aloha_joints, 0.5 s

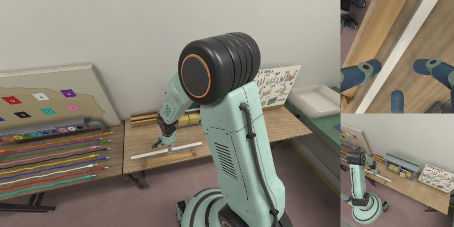R joints -21 29 126 -6 19 25, 359 142 83, 1 0 -100, 100 2 1, 46, tips 0 -31 147, 27 16 147, -27 16 147. Torso joints 311. Base. Head -12 50. Camera 45 194 759, 63 -13 -77, -21 -98 0
[-0.364, 0.514, 2.197, -0.097, 0.340, 0.439, 0.32, 0.000, -0.031, 0.147, 0.027, 0.016, 0.147, -0.027, 0.016, 0.147, 0.311, 0.000, 0.000, 0.000, -0.208, 0.874]

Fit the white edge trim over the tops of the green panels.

[-0.373, 0.560, 2.181, -0.112, 0.315, 0.465, 0.32, 0.000, -0.031, 0.147, 0.027, 0.016, 0.147, -0.027, 0.015, 0.147, 0.311, 0.000, 0.000, 0.000, -0.208, 0.874]
